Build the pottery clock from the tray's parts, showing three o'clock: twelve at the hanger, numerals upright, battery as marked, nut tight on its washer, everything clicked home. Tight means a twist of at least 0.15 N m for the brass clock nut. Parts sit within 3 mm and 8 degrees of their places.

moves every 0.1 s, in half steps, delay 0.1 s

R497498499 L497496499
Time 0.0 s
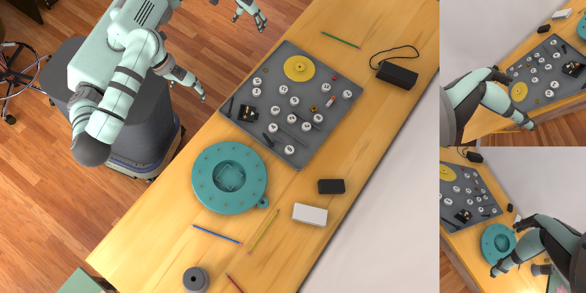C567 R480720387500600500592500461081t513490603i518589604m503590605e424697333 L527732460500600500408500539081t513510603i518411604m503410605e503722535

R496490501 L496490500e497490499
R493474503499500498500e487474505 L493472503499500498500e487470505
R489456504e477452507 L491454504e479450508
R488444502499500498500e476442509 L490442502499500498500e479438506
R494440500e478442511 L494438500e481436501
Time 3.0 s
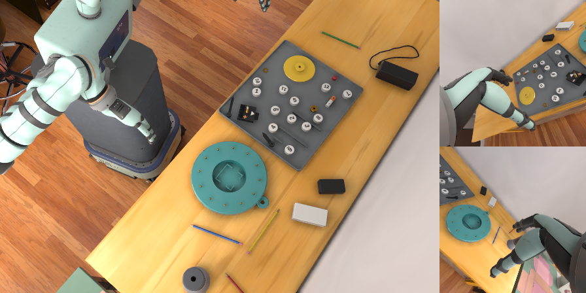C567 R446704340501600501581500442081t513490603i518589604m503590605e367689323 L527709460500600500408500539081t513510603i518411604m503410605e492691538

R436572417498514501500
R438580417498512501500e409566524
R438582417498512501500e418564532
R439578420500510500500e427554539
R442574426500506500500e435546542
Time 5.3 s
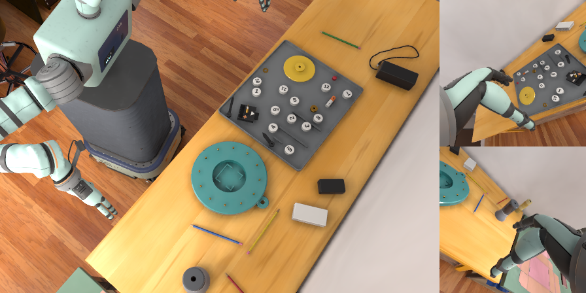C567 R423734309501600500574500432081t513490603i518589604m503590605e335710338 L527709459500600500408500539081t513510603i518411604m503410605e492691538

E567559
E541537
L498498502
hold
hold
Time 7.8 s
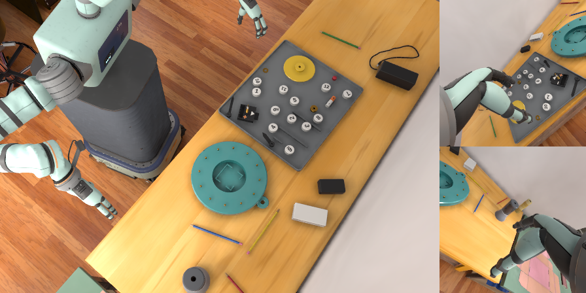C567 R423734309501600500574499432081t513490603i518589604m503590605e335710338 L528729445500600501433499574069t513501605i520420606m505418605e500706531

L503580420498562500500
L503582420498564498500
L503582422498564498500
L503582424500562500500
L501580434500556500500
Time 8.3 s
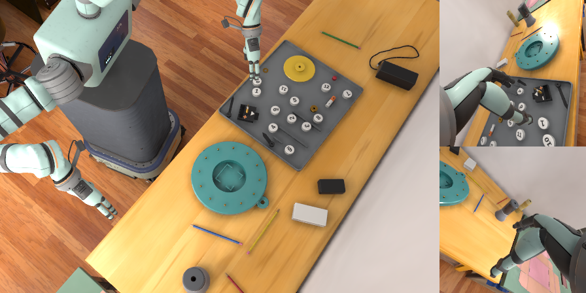C567 R423734309501600500574499432081t513490603i518589604m503590605e335710338 L529752423500600500486500599071t513502604i520419606m505418605e508726512

L499578444498548498500
L500574458498538498500
L500564472500526498500
L500546486500514500500
L500526496
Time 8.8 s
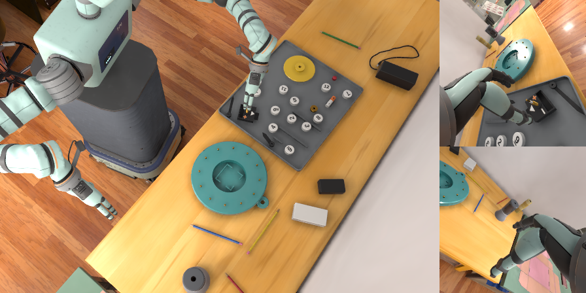C567 R423734309501600500574500432081t513490603i518589604m503590605e334710338 L529772410500600501523500597071t513502604i520419606m505418605e507738497

L498510502498502498500
hold
L500496502500500500500
L500496502
hold
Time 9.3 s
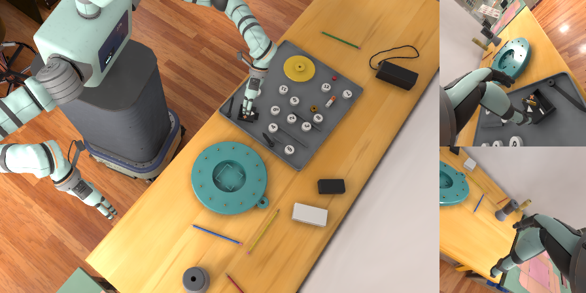C567 R423734309501600500574500432081t513490603i518589604m503590605e334710338 L529775410500600500525500597071t513502604i520419606m505418605e506739497

hold
hold
L498496504
L498494506
L498494504
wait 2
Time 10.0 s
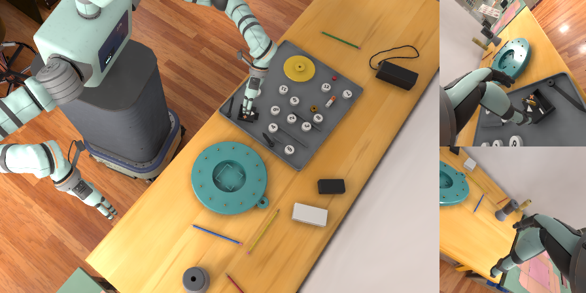C567 R423734309501600500574500432081t513490603i518589604m503590605e334710338 L529775410500600500525500597071t513502604i520419606m505418605e506739497

L498506502
L498520502
L500538502
L500550502
L498558502
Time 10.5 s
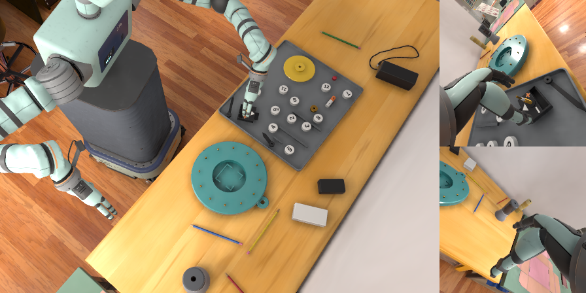C567 R423734309501600500574500432081t513490603i518589604m503590605e335710338 L529783410500600500525500597071t513502604i520419606m505418605e505743497

L500556504
L498542502
L498526502t500497500i500502500m500503500
L498512502t500491500i500508500m500508500
L500504502t500488500i500511500m500512500
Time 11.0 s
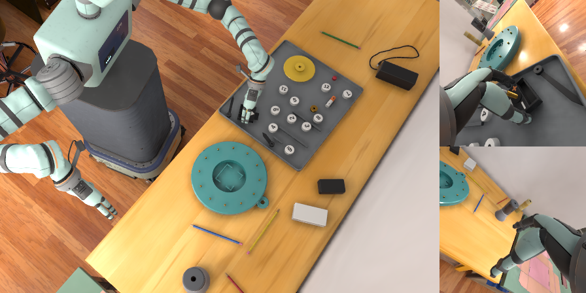C567 R423734309501600500574499432081t513490603i518589604m503590605e334710338 L529794410500600500525500597061t513497605i520424606m505423605e503749496

L500500502t500490500i500511500m500511500
Lt500492500i500502500m500503500
Lt501477498i499507500m500507499
Lt502464494i499513500m500513497
Li499515500m499515497
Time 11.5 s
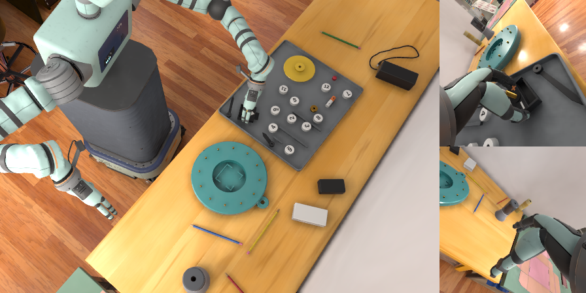C567 R423734309501600500574500432081t513490603i518589604m503590605e335710338 L529794410500600500525500597056t513494604i520425606m506425605e503749496

L498498502t502464492i499519498m499519496
L498496502t502465492
L498486502
L498470504
L498448502
L498434502
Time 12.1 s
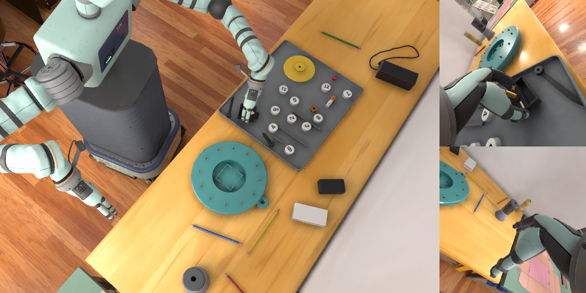C567 R423734309501600500574500432081t513490603i518589604m503590605e334710338 L529790410500600500525500597056t513494605i520426605m505426605e504746496

L500444502
L500460502
L500478504
L498490502
hold
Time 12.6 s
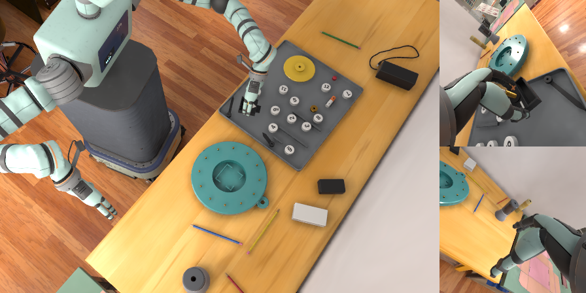C567 R423734309501600500574500432081t513490603i518589604m503590605e335710338 L530779410500600500525500597056t513494605i520426605m505426605e505742497

hold
B501500499
B508496492
B520489479
B532482464
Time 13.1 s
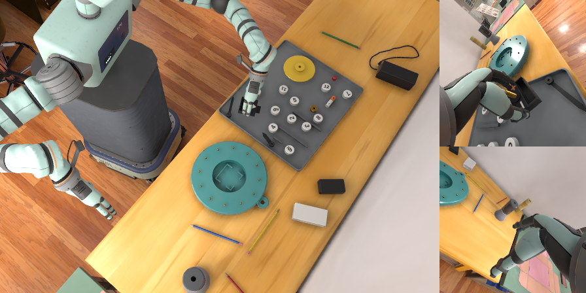C567 R421733307501600499572499431081t513490603i518589604m503590605e334709336 L530779406500600499526501596056t513494605i520426605m505426605e509742489

B542476454
B547473449
B548472448
B543475452
B535480461
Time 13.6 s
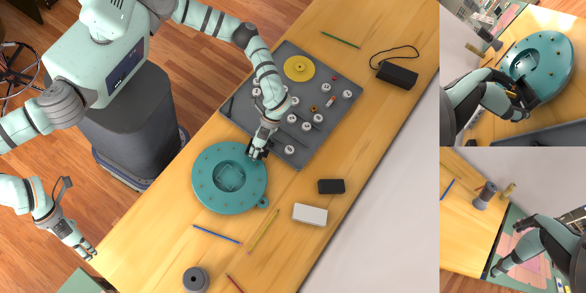C567 R411734279500600500559500419081t513490603i518589604m503590605e329710325 L535780357500600500543500590056t513494605i520426605m505426605e530742443

B523487474
hold
hold
hold
hold
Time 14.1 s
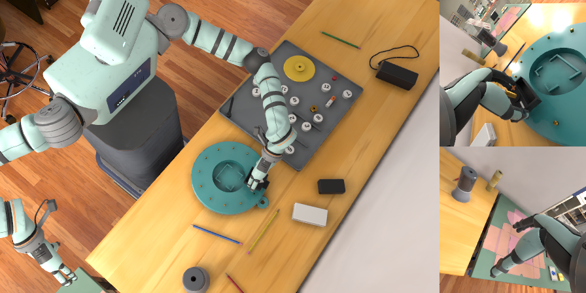C567 R404733272501600499554499416081t513490603i518589604m503590605e327710323 L533779342500600500549500587056t513494605i520426605m505426605e533741432

hold
hold
R498498501
hold
hold
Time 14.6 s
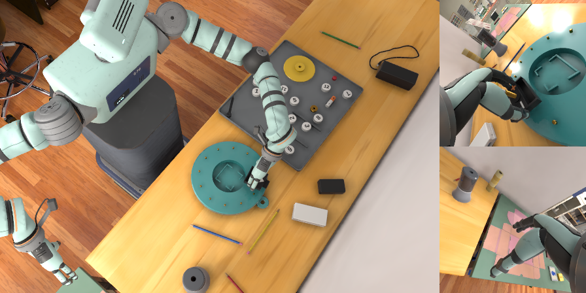C567 R405734271501600500554500416081t513490603i518589604m503590605e327710323 L534780341500600500549500587056t513494605i520426605m505426605e533742432

hold
L485498504500504500500
L465496510500508500500
L440496517500512500500
L419500521500516500500
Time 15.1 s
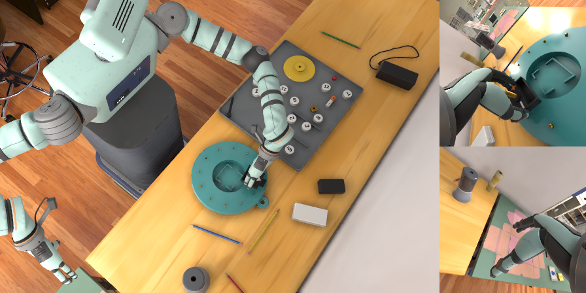C567 R405734271501600500554500416081t513490603i518589604m503590605e327710323 L526780343500600500554500584056t513494605i520426605m505426605e533742434

L419512521500516500500
L432526517501514502500
L460528511501510502500
L483524507
L495512504
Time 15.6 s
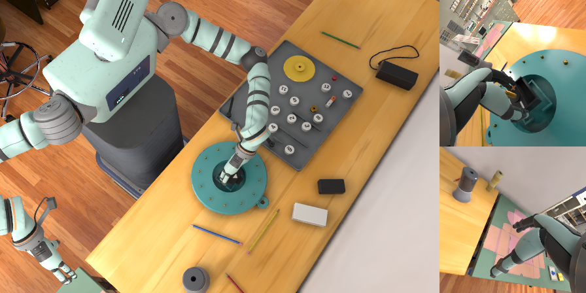C567 R405734271501600500554500416081t513490603i518589604m503590605e327710323 L512785346500600500562500578056t513494605i520426605m505426605e532748435

hold
hold
L501504504487500499500t504461490i498521498m500520496
L502512506479500498500t504458488i498522498m500522495
L500512506482500497500
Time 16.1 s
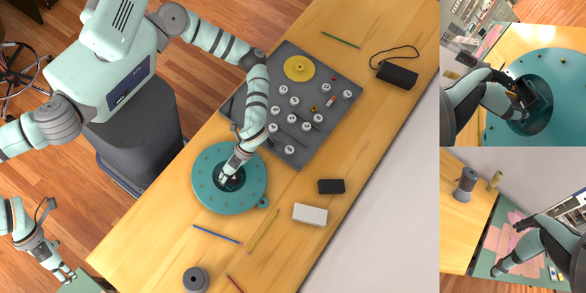C567 R405734271501600500554500416081t513490603i518589604m503590605e327710323 L512788346500600494562504578056t513494605i519426605m505426605e531751439

L499510504489500497500
L500504506t503460489
L498500509t503462490i499521498m500520496
L499500504507500502500t502465491i499519498m500519496
L500502500513500503500t503462490i499521498m499520496
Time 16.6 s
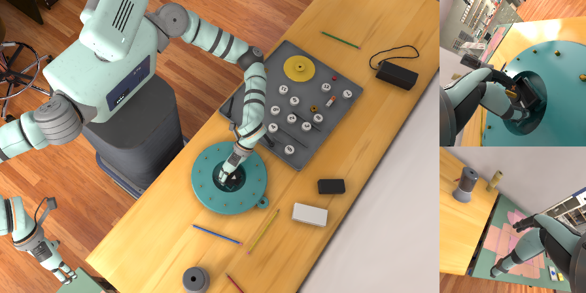C567 R405734271501600500554500416081t513490603i518589604m503590605e327710323 L512790347502599488562508578055t513494605i519426605m506426605e530753441

L499504498515500502500t504459488i499522497m499522495
L499506498515500502500t504458488
L500508500i499523497
L500514500
L501518502t503457487
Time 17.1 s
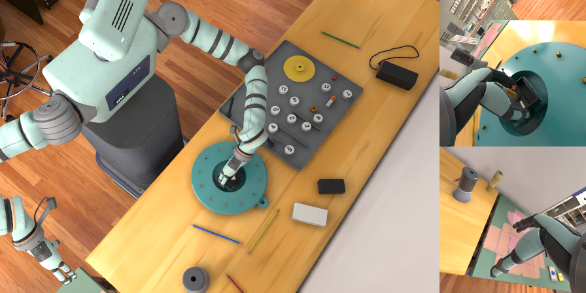C567 R404734271501600500554499416081t513490603i518589604m503590605e327710322 L512791347501600499562500578055t513494605i520426605m505426605e530751436

L501514502501500502500
L499510504
hold
hold
L501504504t503467493i499517499m500517497
L501498504t501488499i500506500m500506499
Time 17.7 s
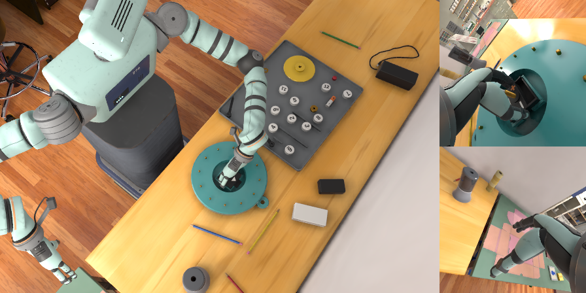C567 R404734271501600500554499416081t513490603i518589604m503590605e327710322 L512793346500600500562500578055t512494604i520426605m505426605e530752436

L499498504t500501500i500499500m500499500
L499498504t500501500i500499500
Lt500502500i500499500m500499500
L499494502t500502500i500498500m500499500
L499480502t500505499i500495500m500495500
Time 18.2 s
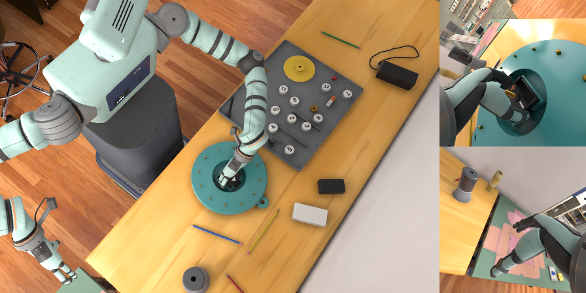C567 R405734271501600500554500416081t513490603i518589604m503590605e327710323 L512793346500600500562500578061t512497604i520423605m505423605e530751436

L499462502t500509499i500491500m500489500
L501440502t500507500i500493500m500492500
L501424504t500503501i500499500m500498500
L499432502i500503500m500503500
L501452504500498500500t500495500
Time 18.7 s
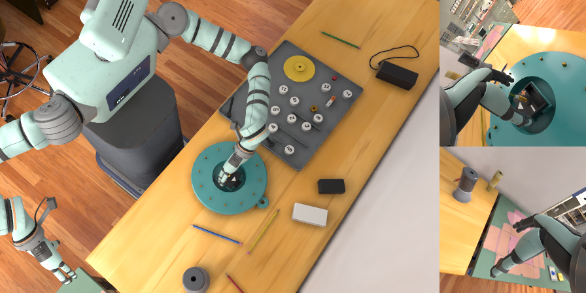C567 R405734271501600500554499416081t513490603i518589604m503590605e327710323 L512779347500600500562500578077t512505604i520416605m505415605e534743435

L509474510500490500500t500495500i500505500m500505500
L522490521500480500500t500496500i500505500m500505500
L544496538500462500500t500497500i500505500m500505500
L564498553500442500500t500495500i500501500m500502500
L580498565498426501500t501484500i500506501m500507500
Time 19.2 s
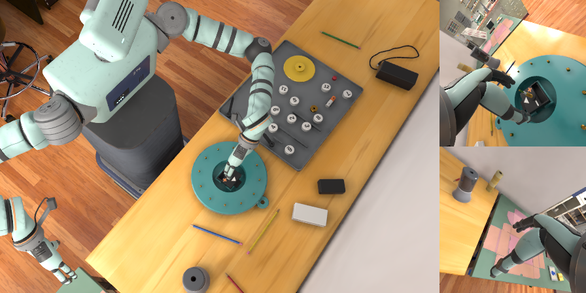C567 R405734271501600500554500416081t513490603i518589604m503590605e327710323 L519774352500600500543500590064t512499605i520423605m505422605e537740447

L589498573498418501500t500497500i500502500m500502500
L594498576500416500500t500503500i500501500
L593498574501414502500
L593498574501414502500t500505500
L594498576502414499500
